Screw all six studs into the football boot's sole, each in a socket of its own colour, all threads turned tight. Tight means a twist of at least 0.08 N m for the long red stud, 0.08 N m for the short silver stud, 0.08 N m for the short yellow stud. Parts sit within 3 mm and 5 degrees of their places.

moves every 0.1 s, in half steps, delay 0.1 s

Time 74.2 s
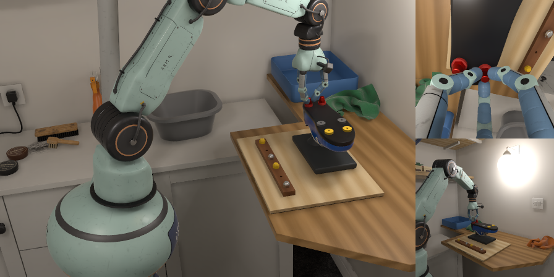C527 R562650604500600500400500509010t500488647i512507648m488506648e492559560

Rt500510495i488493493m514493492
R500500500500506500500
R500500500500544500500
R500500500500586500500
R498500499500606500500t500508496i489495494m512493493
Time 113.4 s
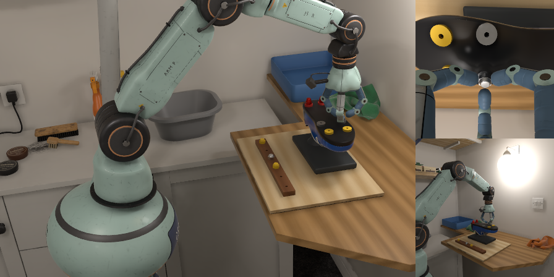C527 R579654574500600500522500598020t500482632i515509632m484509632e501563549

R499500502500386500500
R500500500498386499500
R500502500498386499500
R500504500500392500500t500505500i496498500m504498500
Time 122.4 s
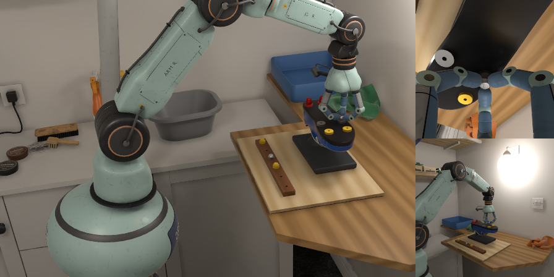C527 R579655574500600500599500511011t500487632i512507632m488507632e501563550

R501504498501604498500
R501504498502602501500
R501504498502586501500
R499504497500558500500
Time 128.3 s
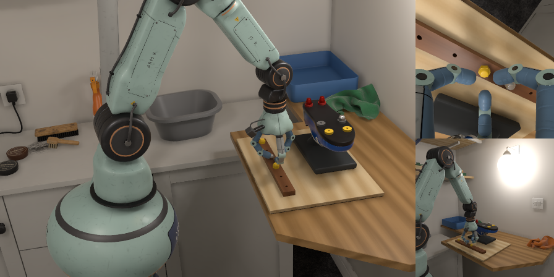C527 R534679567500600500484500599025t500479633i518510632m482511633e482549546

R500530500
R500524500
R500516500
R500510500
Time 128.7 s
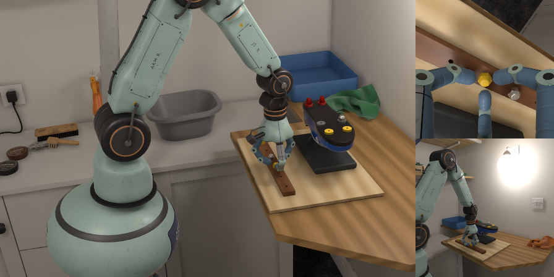C527 R534684567500600500484500599025t500479633i518510632m482511633e486552547

R498506499
R500504500
R500502500
hold
Rt500506500i496498500m504497500
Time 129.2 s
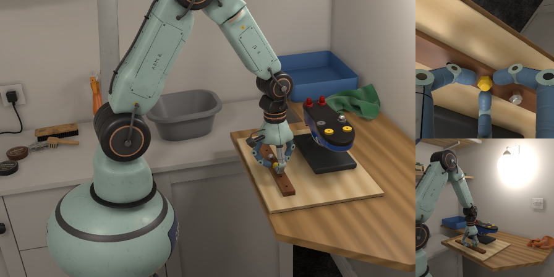C527 R534686567500600500484500599025t500479632i518510632m482511632e487552547

hold
Ri496498500
Rt500503500i496498500m504498500
Rt500500499i498499499m502499499
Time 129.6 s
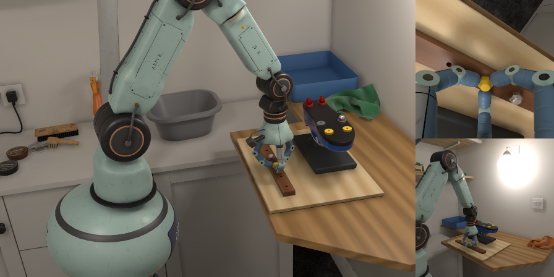C527 R534686567500600500484500599016t500485632i514508632m486508632e487552547

Rt500502498i496498497m504498497
Ri496498497m504498497
Rt500503499i496498498m505498498
Rm504498498
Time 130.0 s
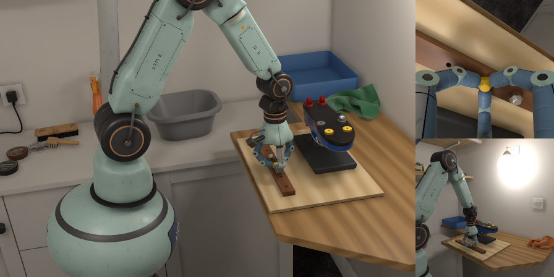C527 R534686567500600500484500599013t500486631i513507631m487507631e487553547

hold
Ri496498498
hold
R500494500
R500484500
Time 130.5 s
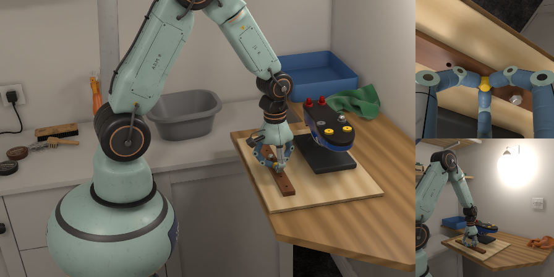C527 R534686567500600500484500599013t500486632i513507631m488507632e487553547

R500470500
R502454501500496500500
R507434499500486500500
R517420497500476500500
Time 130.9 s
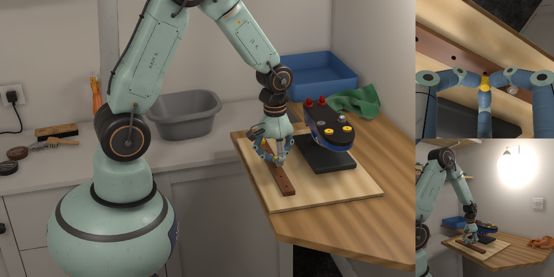C527 R534680567500600500482500598013t500486632i513507631m488507632e483550546

R529414496500464500500
R545412496500452500500
R561420495499448502500
R573432492497448501500
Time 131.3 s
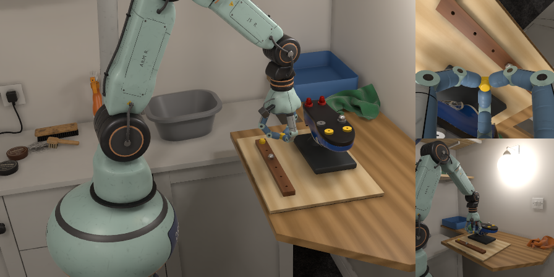C527 R540661566500600500457500590013t500486632i513507631m488507632e475546542

R585446491498448499500
R592460490500448500500
R597476490500446500500
R594490491500448500500
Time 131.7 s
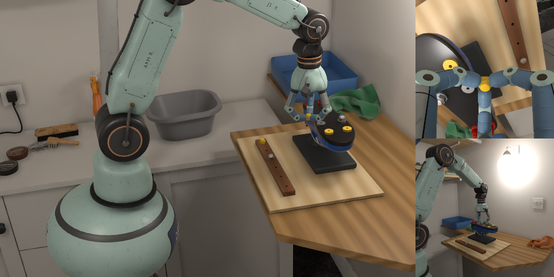C527 R558648564500600500425500566013t500486632i513507631m488507632e482549542

R584502493500448500500
R566510493499448497500
R545512496499456497500
R526510497501468498500
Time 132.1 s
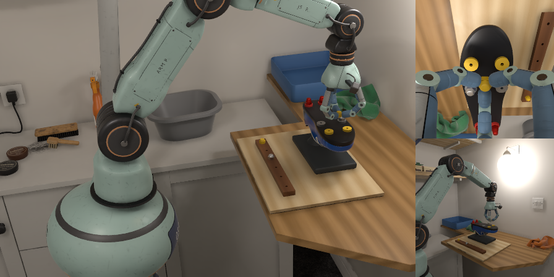C527 R576648562499600500405499532013t500486632i513507631m488507632e496558544

R512508499501484498500
hold
R500500500
hold
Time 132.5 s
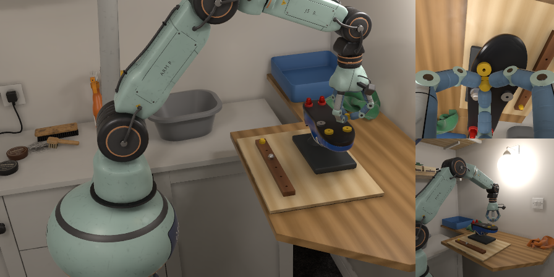C527 R580650562500600500402500518013t500486632i513507631m488507632e499560544

R500502500
R501510498
R504518497
R504520497
R503516499
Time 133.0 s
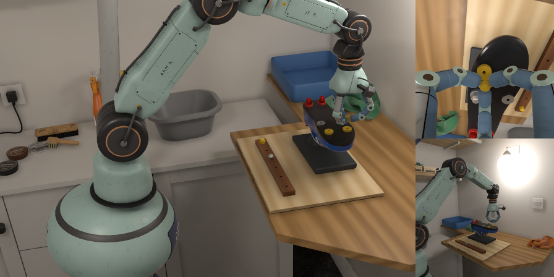C527 R580652562500600500402500518013t500486632i513507631m488507632e499561544

R500512500
R499508502
R500506500
R500504500i497497498m503497498
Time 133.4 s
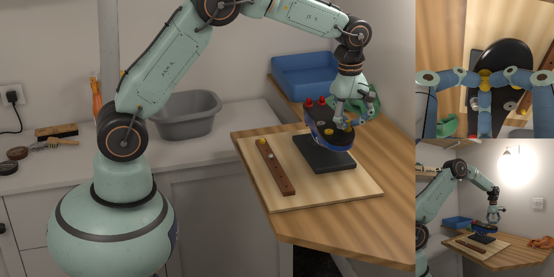C527 R580654562500600500402500518013t500486632i513507631m488507632e500561544

R500504500
R500504500500508500500
R500502500500548500500
R500500500500592500500
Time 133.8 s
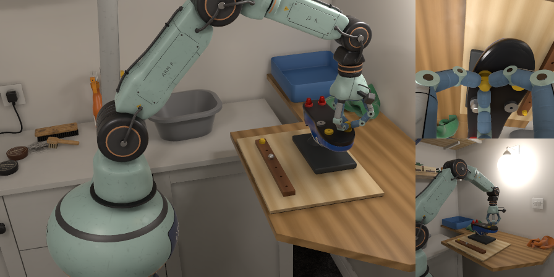C527 R580655562500600500402500521013t500486632i513507631m487506632e501562544

R500498500500612500500t500503498
R500498500500614500500i496498498
R500500500500616500500
R498500499501616498500
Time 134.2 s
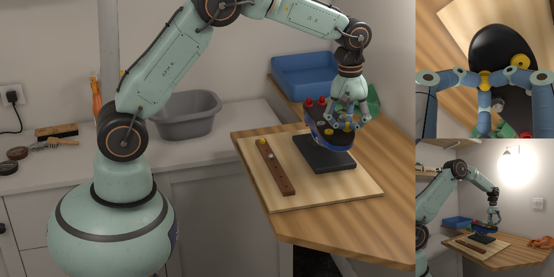C527 R580656562500600500435500576013t500486632i513506632m487507632e501562544

R498498499501616498500
R500498500502616501500
R500500500502616501500
R500498500501616498500
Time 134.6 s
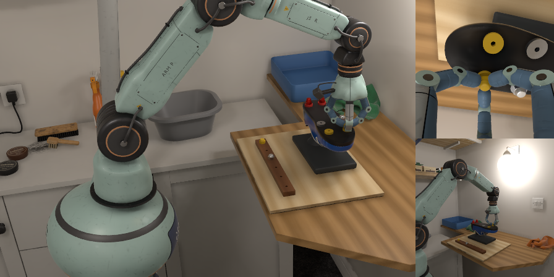C527 R580656562500600500528500596013t500486632i513506632m487507632e501562544

R500498500501618498500
R500500500500616500500
R500500500500616500500
R499498502501614498500
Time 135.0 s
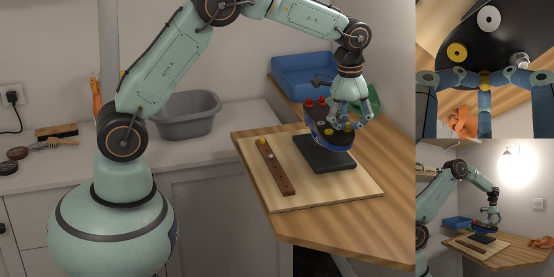C527 R580656562500600500592500539013t500486632i513506632m487507632e501562544

R500498500501616498500
R500498500502616501500
R500500500502616501500
R500500500501616498500
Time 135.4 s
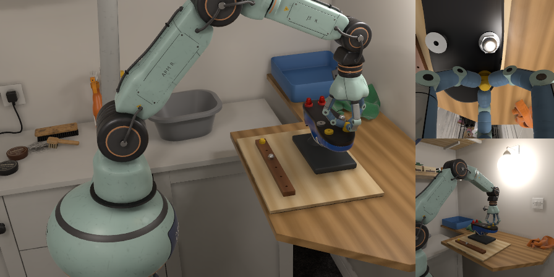C527 R580656562500600500589500455013t500486632i513506632m487507632e501562544

R500498500499616497500
R500498500500616500500
R500498500502616501500
R500498500500616500500
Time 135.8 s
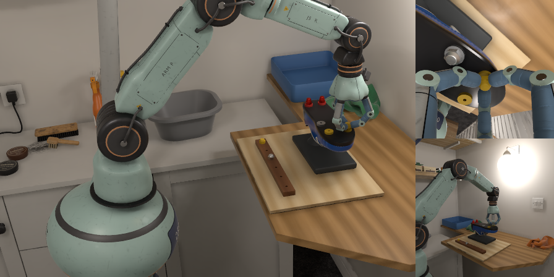C527 R580656562500600500521500402013t500486632i513506632m487507632e501562544

R500498500500614500500
R500498500501608498500
R500494500501568498500
R500490500
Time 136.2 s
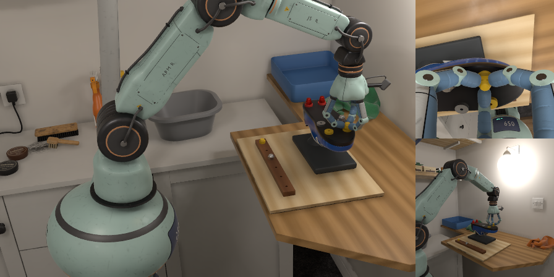C527 R580656562500600500440500420013t500486632i513506632m487507632e501562544

Ri496499497
Rt500502499
Rt500503499i495499498m504497498
hold
